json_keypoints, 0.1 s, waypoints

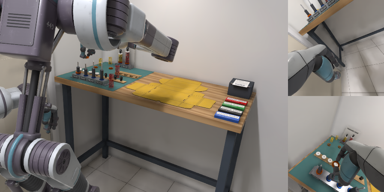R 628 113 985, 7 18 -98, 98 -20 4, 12, tips 24 35 133, 26 79 135, 8 56 81. L 273 169 688, 0 0 -100, -100 0 0, 20, tips 22 -38 153, 30 -78 154, 6 -78 154. Base. Camera -753 -479 1333, 92 16 -36, 19 -98 6
{"right": {"points": [619.3, 91.1, 1102.2, 612.6, 116.3, 984.0, 643.6, 109.9, 985.1], "thumb": [24.2, 35.1, 133.1], "index": [26.1, 78.7, 135.2], "middle": [8.4, 55.7, 81.0]}, "left": {"points": [273.1, 169.2, 808.2, 253.4, 169.3, 688.2, 293.1, 169.4, 688.3], "thumb": [21.5, -38.0, 153.3], "index": [29.7, -77.7, 154.4], "middle": [6.0, -78.4, 154.3]}, "base": [0.0, 0.0, 0.000]}

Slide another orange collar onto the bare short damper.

{"right": {"points": [602.3, 90.2, 1089.0, 596.2, 115.1, 970.9, 623.8, 109.5, 971.7], "thumb": [24.0, 36.2, 131.8], "index": [26.1, 75.0, 133.8], "middle": [8.4, 55.2, 81.5]}, "left": {"points": [272.8, 169.1, 808.6, 253.3, 169.0, 688.5, 293.5, 169.1, 688.7], "thumb": [21.7, -37.7, 153.4], "index": [29.7, -78.4, 154.5], "middle": [6.0, -78.8, 154.4]}}
